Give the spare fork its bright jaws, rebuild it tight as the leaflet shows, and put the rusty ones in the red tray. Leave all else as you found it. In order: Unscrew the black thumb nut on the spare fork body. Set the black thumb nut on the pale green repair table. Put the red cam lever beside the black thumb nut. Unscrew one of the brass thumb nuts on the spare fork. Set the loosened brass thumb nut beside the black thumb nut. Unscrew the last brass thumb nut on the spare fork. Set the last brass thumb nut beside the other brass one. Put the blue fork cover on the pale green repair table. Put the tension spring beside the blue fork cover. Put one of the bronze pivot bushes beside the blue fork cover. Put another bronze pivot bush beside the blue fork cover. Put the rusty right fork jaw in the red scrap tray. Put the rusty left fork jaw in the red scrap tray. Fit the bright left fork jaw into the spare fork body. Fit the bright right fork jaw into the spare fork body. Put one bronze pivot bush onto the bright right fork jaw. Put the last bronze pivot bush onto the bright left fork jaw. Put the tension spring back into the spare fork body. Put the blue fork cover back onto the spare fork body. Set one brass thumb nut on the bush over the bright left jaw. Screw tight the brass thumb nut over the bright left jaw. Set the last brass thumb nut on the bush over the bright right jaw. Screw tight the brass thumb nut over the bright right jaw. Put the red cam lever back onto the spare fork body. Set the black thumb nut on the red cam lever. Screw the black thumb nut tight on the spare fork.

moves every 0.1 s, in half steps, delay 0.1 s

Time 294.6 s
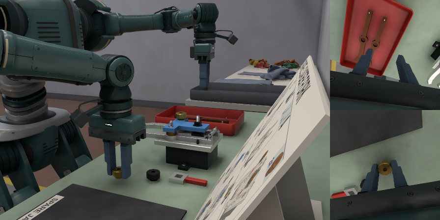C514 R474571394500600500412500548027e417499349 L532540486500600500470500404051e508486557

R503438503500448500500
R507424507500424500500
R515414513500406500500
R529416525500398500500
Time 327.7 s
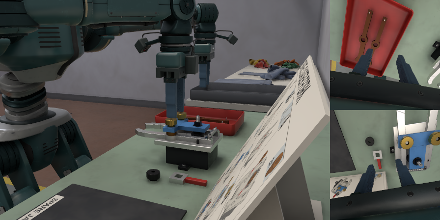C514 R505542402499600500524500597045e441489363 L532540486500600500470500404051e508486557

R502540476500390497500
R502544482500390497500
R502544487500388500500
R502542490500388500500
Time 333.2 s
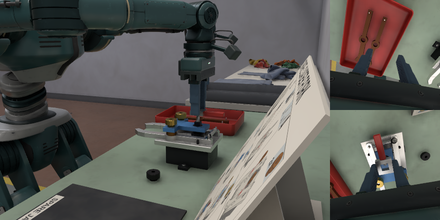C514 R519546420500600500456500410031e456490381 L532540486500600500470500404051e508486557

R500518500
R500506500
hold
hold
R500502500
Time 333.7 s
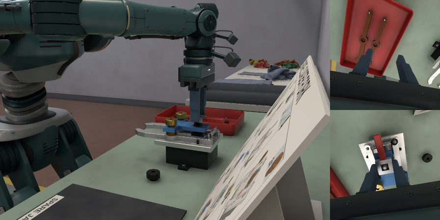C514 R519549420500600500456500410031e456492381 L532540486500600500470500404051e508486557

R500506500
R500510500
R499512501501500499500
R499512501
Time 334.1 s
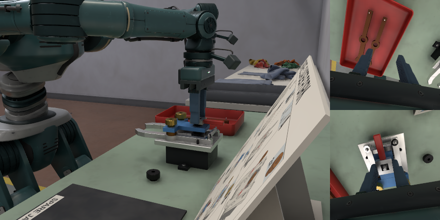C514 R519551420500600500456500410031e456492381 L532540486500600500470500404051e508486557

R500510500
hold
hold
R500504500500500500513
hold
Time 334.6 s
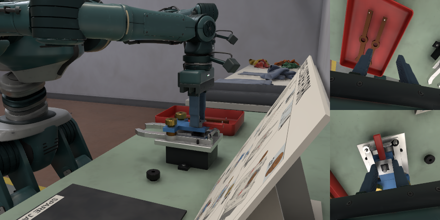C514 R519552420501600500456500410031e455493380 L532540486500600500470500404051e508486557

hold
hold
R500484500
R500456500
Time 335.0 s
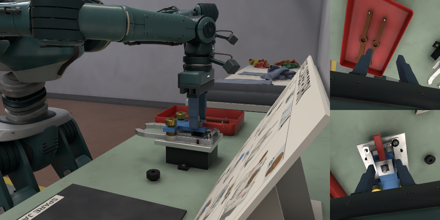C514 R519553420500600500456500410044e455493380 L532540486500600500470500404051e508486557

R488444490500498500500
R463450469501496501500e471466459
R439466445501494501500e446474433
R418484426500490500500e427494418
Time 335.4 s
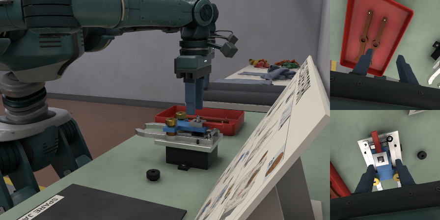C514 R515543417500600500458501409044e452488376 L532540486500600500470500404051e508486557

R411516421499488501500e417510419
R417556427500488503500e421526431
R437584446501488501500e438536453
R460596469500488500500
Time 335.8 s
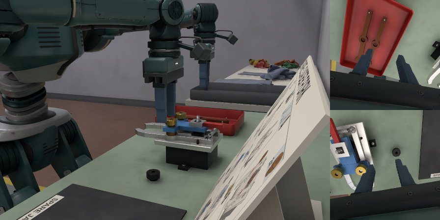C514 R498546401500600500465500406044e436489359 L532540486500600500470500404051e508486557

R481590485500490500500
R493570495500492500500
R497544497500494500500
R500518500
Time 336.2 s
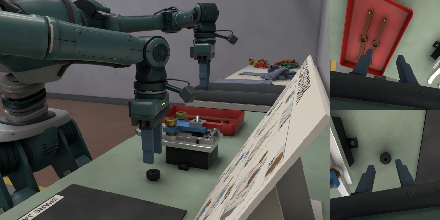C514 R492565397500600500472500404044e430497356 L532540486500600500470500404051e508486557

R500504500
hold
hold
R501506499 Le500490500
R501516499499500501500
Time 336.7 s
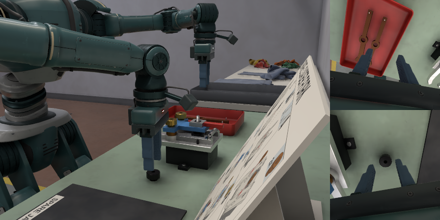C514 R492567397501600500474501403044e430499356 L532540486500600500470500404051e508486557

R501526499
R500532500
R500526500
R500520500
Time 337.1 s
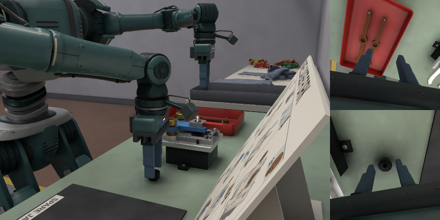C514 R492572396500600500474500403044e431500357 L532540486500600500470500404051e508485557

hold
hold
R500500500
hold
R500500500501500501477
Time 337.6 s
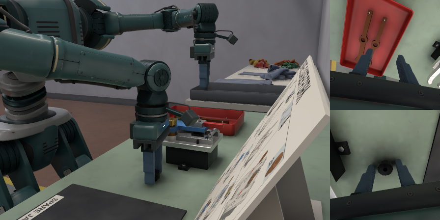C514 R492575396500600500474500403044e432501357 L532540486500600500470500404051e508485557

hold
hold
hold
hold
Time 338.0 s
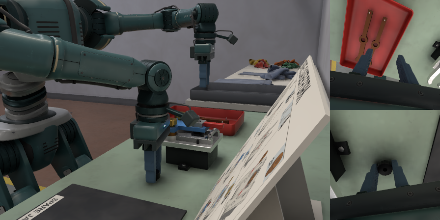C514 R492575396499600500474500403029e432502357 L532540486500600500470500404051e508485557

hold
R500496500
R500472500499500499490
R500444500499498499500
R501422501500490500500
R507410505501482501500
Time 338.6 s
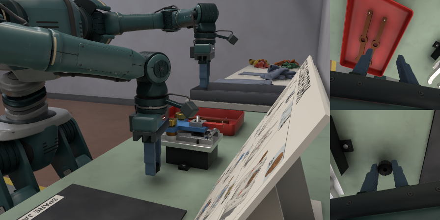C514 R492569396500600500474500403029e431499356 L532540486500600500470500404051e508485557

R519396515501472501500
R536390530500466500500
R561412555500464500500e562452547
R583446573500464500500
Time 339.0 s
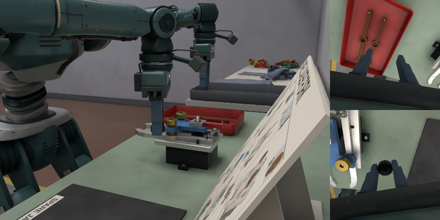C514 R497547400500600500494500400029e434489358 L532540486500600500470500404051e508485557

R589480576500464500500
R581504570499464499500
R559522552500468497500
R538530533500476497500
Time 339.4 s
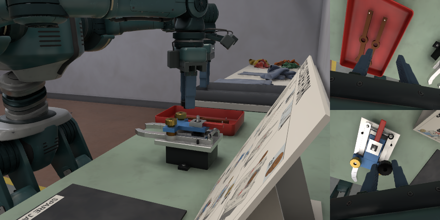C514 R514540416499600500521500402029e452485375 L532540486500600500470500404051e508485557

R518522514
R506508503500496500500
R500502500
hold
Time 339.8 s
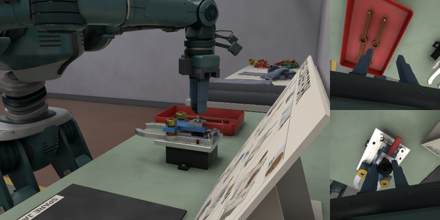C514 R519544420500600500532500405029e456488381 L532540486500600500470500404051e508485557

hold
hold
R500504500
R500506500
R501510499
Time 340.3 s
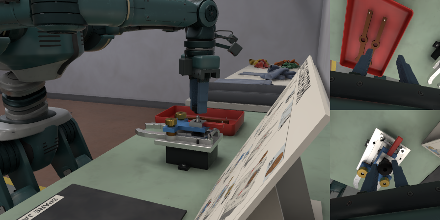C514 R519544420499600500532500405029e456488381 L532540486500600500470500404051e508485557

R501512499
R500512500
R500514500
R500514500
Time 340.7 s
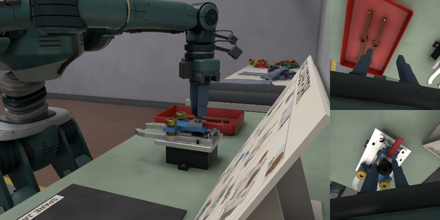C514 R519546420499600500532501405029e456489381 L532540486500600500470500404051e508485557

R500508500
R501504499500502497500
hold
hold
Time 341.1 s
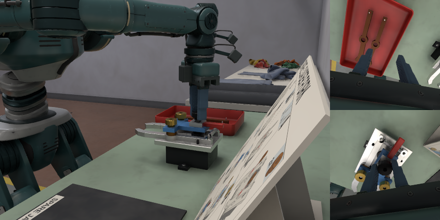C514 R519548420500600500532500405029e456490381 L532540486500600500470500404051e508485557

R501504499500550500500
R501504499500598500500
R500504500500616500500
R500504500500620500500
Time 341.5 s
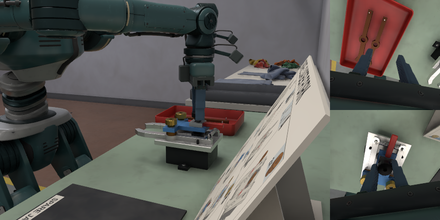C514 R519548420500600500497500400029e456490381 L532540486500600500470500404051e508485557

R500504500499620501500
R500504500500620503500
R500504500501620501500
R500504500499620501500
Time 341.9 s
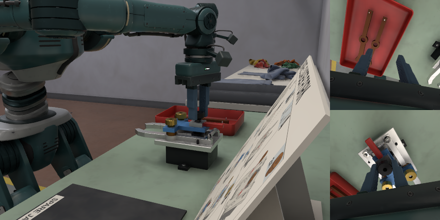C514 R519548420500600500420500440029e456490381 L532540486500600500470500404051e508485557

R500504500499618501500
R500504500501618501500
R500504500501620501500
R501504501501620501500
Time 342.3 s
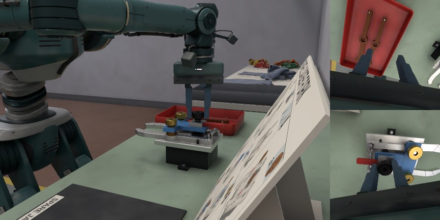C514 R519548420501600500403501524029e455490380 L532540486500600500470500404051e508485557

R501504501501620501500
R501504501501620501500
R501504501501620501500
R501504501501620501500
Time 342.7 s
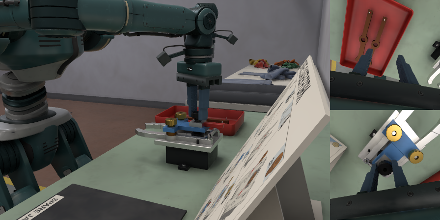C514 R519548420501600500458500591029e455490380 L531540486500600500470500404051e508485557

R501504501501620501500
R500504500501620501500
R500504500501618501500
R500502500501618501500
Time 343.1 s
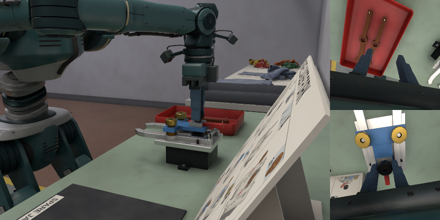C514 R519548420501600500544500590029e456489381 L532540486500600500470500404051e508485557

R500502500501620501500
R500502500501620501500
R500502500501618501500
R500502500501610501500e501494501
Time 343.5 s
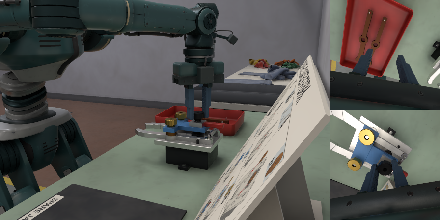C514 R519548421500600500598500522029e456489381 L532540486500600500470500404051e508485557

R500502500500570500500
hold
R500502500501504501500
hold
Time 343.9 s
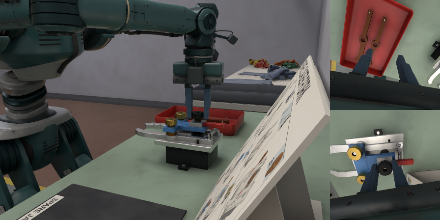C514 R519548421500600500595500469029e456488381 L532540486500600500470500404051e508485557

hold
R500502500500450500510
R500502500500400500500
R500502500500380500500
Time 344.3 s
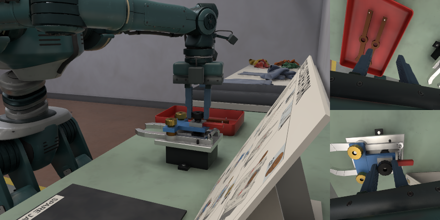C514 R519548421500600500598500482029e456488381 L532540486500600500470500404051e508485557

R500500500500380500500
R500500500500382500500
R500500500501382499500
R500500500501382499500
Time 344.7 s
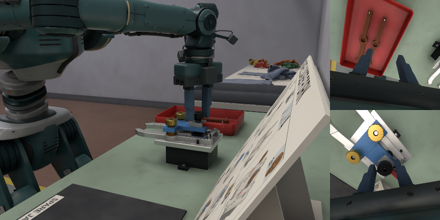C514 R519549420500600500575500566039e456489381 L532540486500600500470500404051e508485557

R500500500500382500500
R500498500500382500500
R500498500500382500500
R500500500500382500500
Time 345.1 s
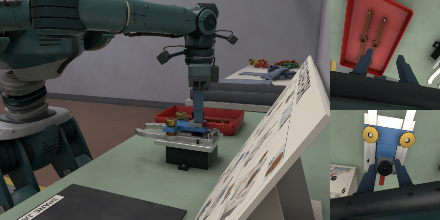C514 R519549421500600500496500600039e456490381 L532540486500600500470500404051e508485557

R500500500501382499500
R500500500501382499500
R501500499500382500500
R500500500500382500500
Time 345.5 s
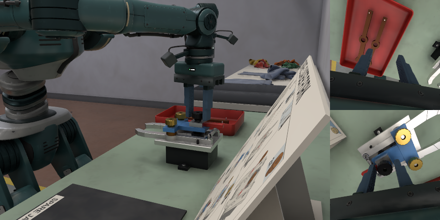C514 R519549420500600500420500560039e455490380 L532540486500600500470500404051e508485557

R500500500501382499500
R500500500501382499500
R500500500500382500500
R500500500500382500500
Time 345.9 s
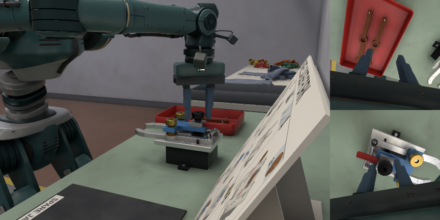C514 R519549420500600501403500475039e455490380 L532540486500600500470500404051e508485557

R501500499500382500500
R500500497501382499500
R500500500501382499500
R500500500499382499500
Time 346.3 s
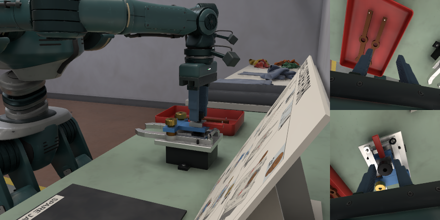C514 R519549420500600500458500409039e456491381 L532540486500600500470500404051e508485557

R500500500499390499500
R500500500500430500500
hold
hold
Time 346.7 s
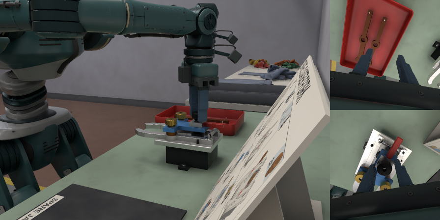C514 R519549420500600500530500405039e455491380 L532540486500600500470500404051e508485557

R499500501500500500500
hold
R500500500500500500483
hold
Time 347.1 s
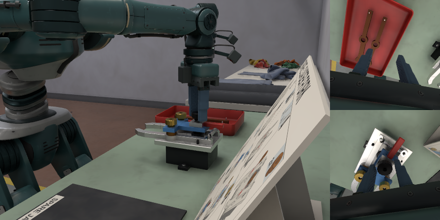C514 R519549420500600500532500405039e455491380 L532540486500600500470500404051e508485557

R500498500
hold
R501498499500508500500
R501500499500550500500
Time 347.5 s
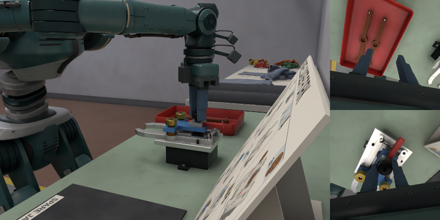C514 R519549420500600500532500405029e455491380 L532540486500600500470500404051e508485557

R501500499500594500490
R501500499500614500500
R501500499499618501500e501492501
R501500499499620501500
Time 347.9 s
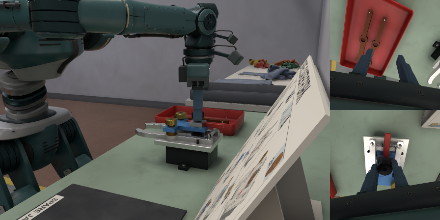C514 R519549420500600500475500403029e455491380 L532540486500600500470500404051e508485557

R501500499500620500500
R501500499500618500500
R500500500499618501500
R500500500500618503500
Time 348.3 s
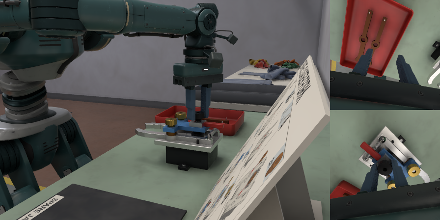C514 R519549420500600500409501459029e455490380 L532540486500600500470500404051e508485557

R500500500501618501500
R500500500500620503500
R500500500500620503500
R500500500501618501500
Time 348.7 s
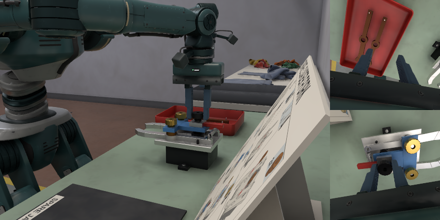C514 R519549420500600500411500546029e455490380 L532540486500600500470500404051e508485557

R500500500501618501500
R500500500500618503500
R500500500500618503500
R500500500501618501500
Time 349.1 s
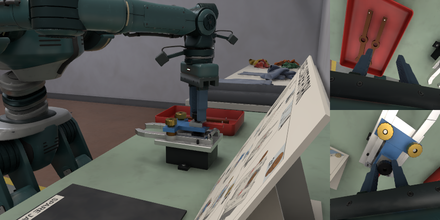C514 R519549420500600500479500598029e456490381 L532540486500600500470500404051e508485557

R500500500500618500500
R500500500500618500500
R500500500501618501500
R500500500501618501500
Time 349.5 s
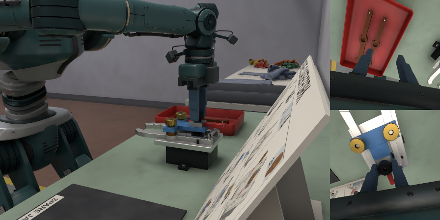C514 R519549420500600500563500578029e456489381 L532540486500600500470500404051e508485557

R500500500500618500500
R500500500500618500500
R500500500501610501500
R500500500501570501500
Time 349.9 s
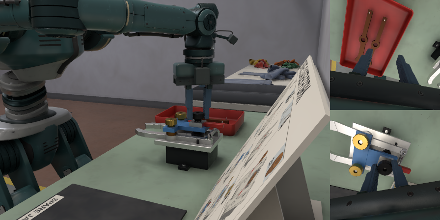C514 R519549420501600500600499500029e455489380 L532540486500600500470500404051e508485557

R500500500500526500500
hold
hold
R500500500500450500510
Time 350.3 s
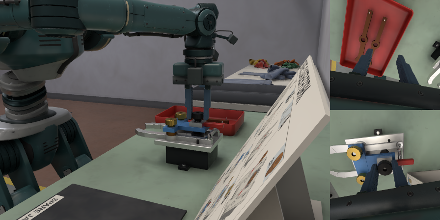C514 R519549420501600500595500469029e455489380 L532540486500600500470500404051e508485557

R500500500500400500500
R500500500500382500500
R501500501500382500500
R501500501500382500500
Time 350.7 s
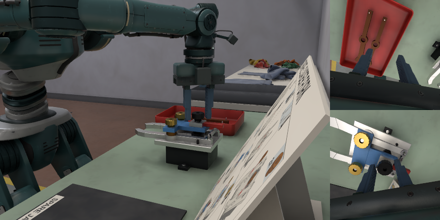C514 R519549420500600500596500527039e455490380 L532540486500600500470500404051e508485557

R500500500500382500500
R500500500501382499500e500496497
R500500500501382499500
R500500500501382499500
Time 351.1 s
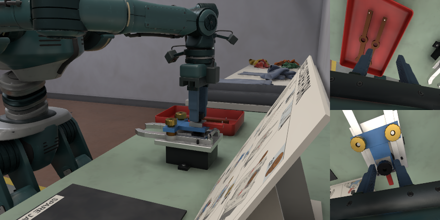C514 R519549421500600500540500592039e456490381 L532540486500600500470500404051e508485557

R500500500500382500500
R500500500499382499500
R500500500501382499500
R500500500501382499500
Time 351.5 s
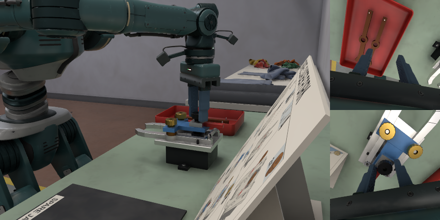C514 R519549421500600500453500588039e456490381 L532540486500600500470500404051e508485557

R500500500500382500500
R500500500500382500500
R500500500501382499500
R500500500501382499500
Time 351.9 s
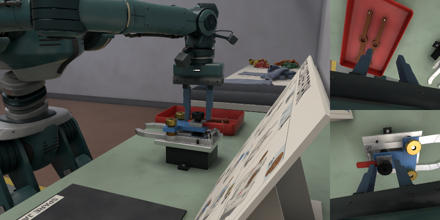C514 R519549421500600500402500519039e456490381 L532540486500600500470500404051e508485557

R500500500500382500500
R500500500499382499500
R500500500501382499500
R500500500500382500500
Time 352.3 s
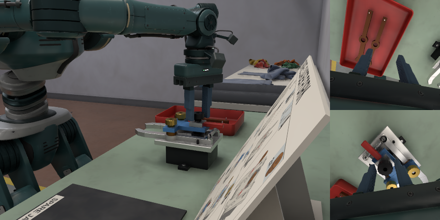C514 R519549421500600500423500436039e456490381 L532540486500600500470500404051e508485557

R500500500500382500500
R500500500500382500500
R500500500500390500500
R500500500500430500500
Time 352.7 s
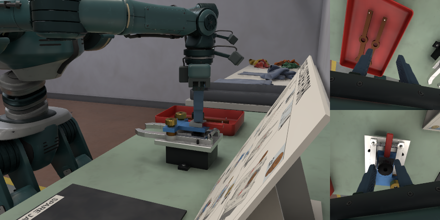C514 R519549421500600500502500400039e456491381 L532540486500600500470500404051e508485557

hold
hold
hold
R500500500500500500483
hold
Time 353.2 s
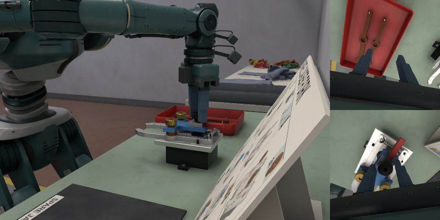C514 R519549421500600500532500405039e456491381 L532540486500600500470500404051e508485557

hold
hold
R500498500
hold
R500498500500528500490
